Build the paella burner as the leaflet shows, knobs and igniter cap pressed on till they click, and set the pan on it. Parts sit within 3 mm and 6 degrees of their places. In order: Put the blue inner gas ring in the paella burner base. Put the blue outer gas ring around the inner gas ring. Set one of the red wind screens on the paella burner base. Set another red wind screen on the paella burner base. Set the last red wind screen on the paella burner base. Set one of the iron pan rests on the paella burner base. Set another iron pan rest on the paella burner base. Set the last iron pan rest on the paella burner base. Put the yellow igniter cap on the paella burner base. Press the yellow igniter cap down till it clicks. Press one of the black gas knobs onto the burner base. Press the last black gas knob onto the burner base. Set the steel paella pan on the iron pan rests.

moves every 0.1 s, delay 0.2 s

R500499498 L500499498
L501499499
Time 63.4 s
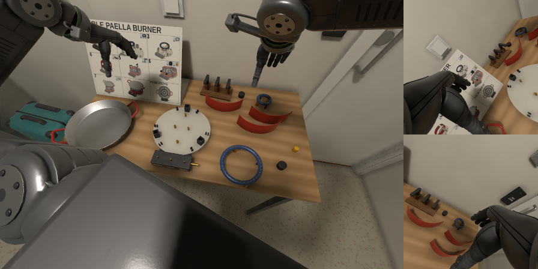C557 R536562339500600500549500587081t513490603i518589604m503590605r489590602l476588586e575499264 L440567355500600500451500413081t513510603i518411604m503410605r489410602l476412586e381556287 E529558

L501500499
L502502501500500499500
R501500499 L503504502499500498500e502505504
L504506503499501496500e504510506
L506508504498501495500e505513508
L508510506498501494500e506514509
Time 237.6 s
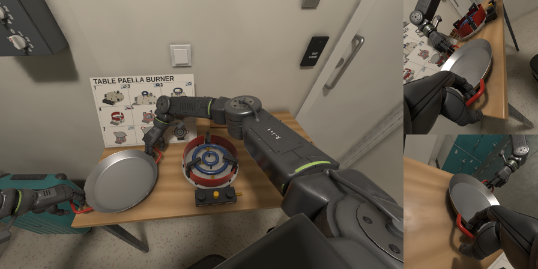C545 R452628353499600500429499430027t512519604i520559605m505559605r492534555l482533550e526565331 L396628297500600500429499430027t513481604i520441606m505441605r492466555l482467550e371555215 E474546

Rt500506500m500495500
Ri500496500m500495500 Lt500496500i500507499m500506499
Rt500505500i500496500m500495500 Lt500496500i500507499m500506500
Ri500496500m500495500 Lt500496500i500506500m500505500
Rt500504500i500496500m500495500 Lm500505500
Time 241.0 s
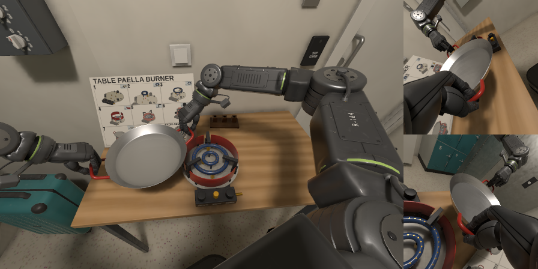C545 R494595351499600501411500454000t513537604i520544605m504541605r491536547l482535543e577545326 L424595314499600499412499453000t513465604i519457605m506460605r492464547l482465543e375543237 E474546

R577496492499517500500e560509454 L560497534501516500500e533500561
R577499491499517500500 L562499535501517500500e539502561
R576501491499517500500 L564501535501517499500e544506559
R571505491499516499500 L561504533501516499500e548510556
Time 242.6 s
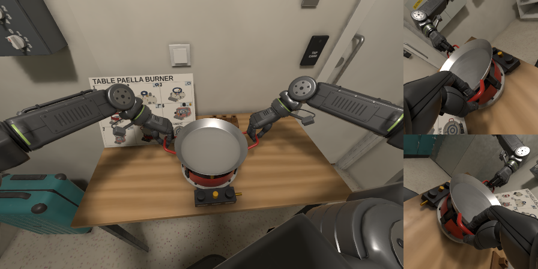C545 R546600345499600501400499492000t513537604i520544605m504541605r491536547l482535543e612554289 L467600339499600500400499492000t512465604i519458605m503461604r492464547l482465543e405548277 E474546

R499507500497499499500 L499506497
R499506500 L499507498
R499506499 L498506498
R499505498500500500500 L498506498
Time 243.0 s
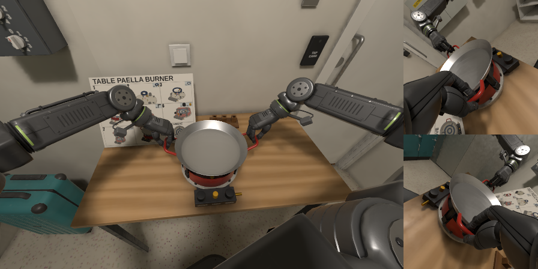C545 R546602345500600497400500491000t513537604i520544605m504541605r491536547l482535543e611553290 L467602338500600497400499491000t512465604i519458605m503461604r492464547l482465543e406549277 E474546

R499504498 L498504498
hold
L499501498
R500500499 L499500498
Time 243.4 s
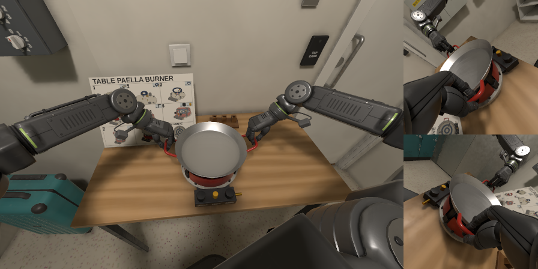C545 R546604345500600497400499491000t513537604i520544605m504541605r491536547l482535543e611554291 L467604338500600497400499491000t512465604i519458605m503461604r492464547l482465543e406551277 E474546

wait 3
R499500499t500507498i499497499m500497499 Lt500493497i500503499m501503498
Rt500499500i500501500m500500501 Lt500501500i500501500m500501500
Rm500501500 Li500499500m500499500
Rt500499500i500502500m500502500 Lt500501500i500498500m499498500
Rt500498500i500503500m500503499 Lt500501500i500497500m499497500
Rt500492500i500509500m500510500r500500501l500499501 Lt500502500i500497500m499497500
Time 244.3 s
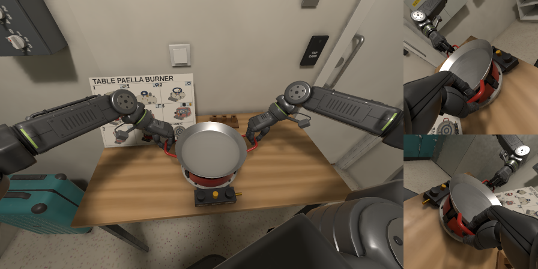C545 R546604345500600497400499491000t513535604i520545605m504542605r491536547l482535543e611554291 L467604338499600497400499491000t513467604i520457605m503461605r492464547l482465543e406551277 E474546

Rt500488500i500511500m500513500r500498505l500498505 Lt500509500i500491500m500488500r500501503l500501503
Rt500489500r500499504l500499504 L499500499t500510500i500489500m500486500
Rm501506500r501498504 Lm501488500r500502506l501502505
Rr500499504l501500504 Lm502493501r500501503l500500503
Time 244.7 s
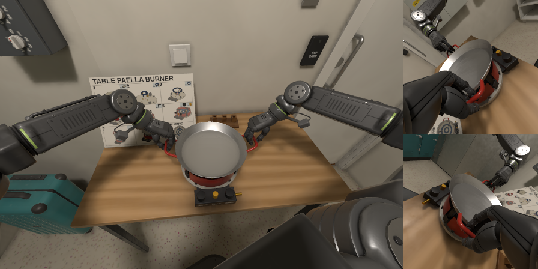C545 R546604345500600497400500491014t513527604i520554605m504552605r491535550l481533545e611554291 L467604338499600497400499491007t512472604i520451605m503453604r492464548l482465544e406551277 E474546

Rr500499504
Rr500501503l501499502 Lr500500502l500500501
Rr500500501l500500501 Ll500500501
Rr500500501 Lm501500500
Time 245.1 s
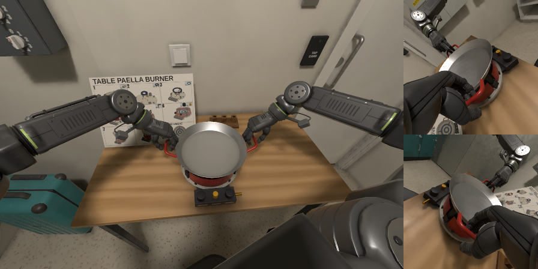C545 R546604345500600497400500491022t513522604i520557605m505556605r492534555l482533550e611553291 L467604338499600497400499491022t513478604i520444605m505444605r492466553l482466548e406551277 E474546

Lr500500502l501501502
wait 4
L499499498
R498498498 L498499498
hold
hold
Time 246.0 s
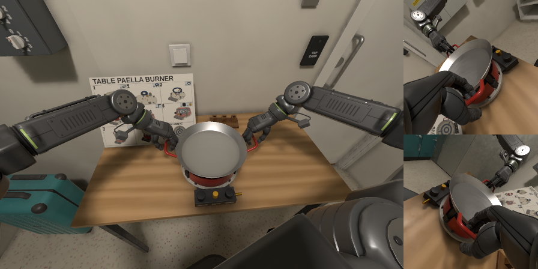C545 R546604345500600497400500491022t513522604i520557605m505556605r492533556l482533550e611553291 L467604338499600497400499491022t513478604i520444605m505444605r492466555l482467550e406551277 E474546

L499499498
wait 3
R500491498 L500491499
R500483498 L500483499e501490500
R499475498 L500475498e501485500
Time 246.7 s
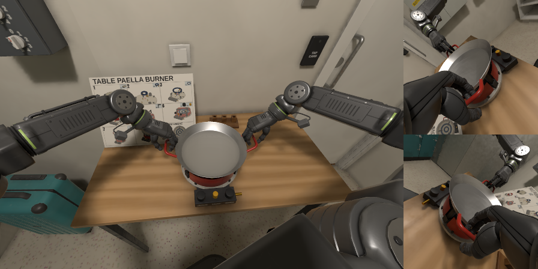C545 R545604345500600497400500491022t513522604i520557605m505556605r492533556l482533550e611553291 L466604338499600497400499491022t513478604i520444605m505444605r492466555l482467550e405550277 E474546

R501471497 L498471496e499482498
R510468492 L490468489
R521468484 L481467480
R530472478 L474471472
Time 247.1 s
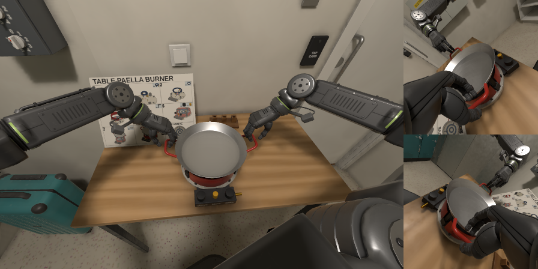C545 R546596345500600497400500491022t513522604i520557605m505556605r492533556l482533550e612553290 L466596338499600497400499491022t512478604i520444605m505444605r492466555l482467550e404545276 E474546

R535478474e513499468 L470477467
R533486476e512493468 L472487469
R528494480e509489473 L476494475
R518498487e506491483 L484499484
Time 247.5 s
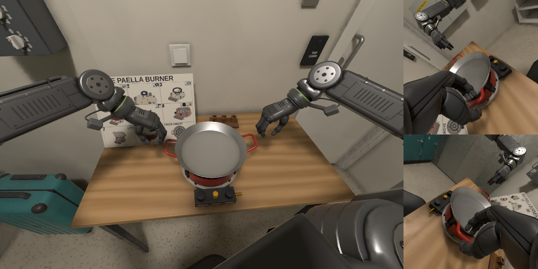C545 R555587338499600498400499492022t513522604i520557605m505556605r492533556l482533550e616554279 L458587329499600498400499491022t512478604i520444605m505444605r492466555l482467550e394541267 E474546

hold
hold
L499500498
hold
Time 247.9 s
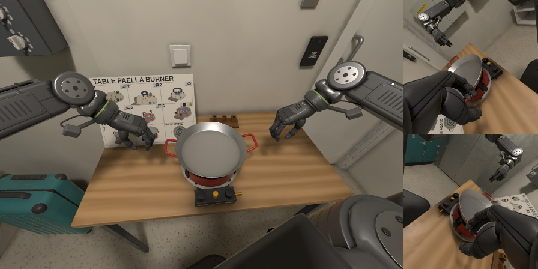C545 R561587334500600497400499491022t513522604i520557605m505556605r492533556l482533550e617552275 L453586325499600497400499491022t512478604i520444605m505444605r492466555l482467550e391541264 E474546

hold
hold
hold
hold
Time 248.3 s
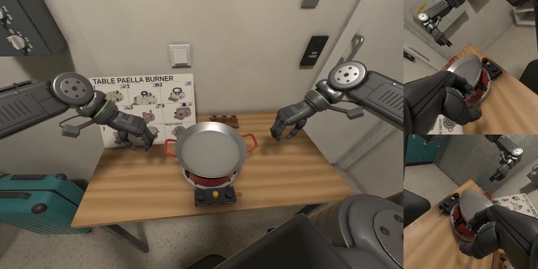C545 R561587334500600497400500491022t513522604i520557605m505556605r492533556l482533550e617552275 L453586324499600497400499491022t512478604i520444605m505444605r492466555l482467550e390541264 E474546

hold
hold
hold
hold
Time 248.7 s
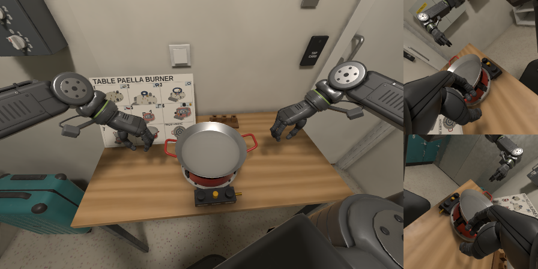C545 R561587334500600497400500491022t513522604i520557605m505556605r492533556l482533550e617552275 L453586324499600497400499491022t512478604i520444605m505444605r492466555l482467550e390541264 E474546

done
